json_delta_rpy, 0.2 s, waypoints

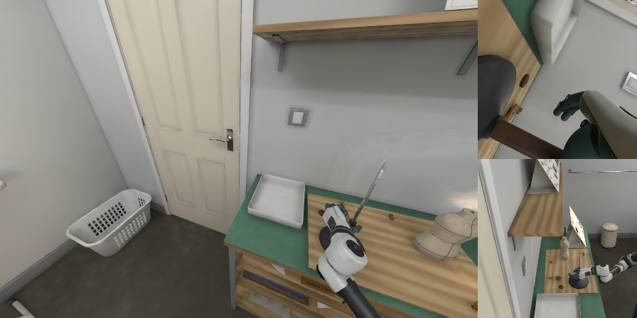R 451 -494 118, 26 -93 -25, 96 27 0, 76, tips 15 -1 124, 24 89 125, 6 90 125, -10 40 66, -22 39 60. Base. Camera 117 -22 613, 85 -15 -51, -17 -99 1

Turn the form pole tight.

{"arm": {"position": {"x": -2.0, "y": 27.3, "z": 0.8}, "rotation": {"roll": 0.0, "pitch": 0.0, "yaw": -0.5}, "grip": 0.67, "thumb": {"thumb_x": -0.3, "thumb_y": 6.3, "thumb_z": 0.8}, "index": {"index_x": 0.0, "index_y": 0.2, "index_z": 0.0}, "middle": {"middle_x": 0.0, "middle_y": 0.2, "middle_z": 0.0}, "ring": {"ring_x": 0.0, "ring_y": 0.0, "ring_z": -0.2}, "little": {"little_x": 0.2, "little_y": 0.0, "little_z": 0.0}}, "base": {"forward": 0.1, "left": -0.1, "turn_left": 0.0}}
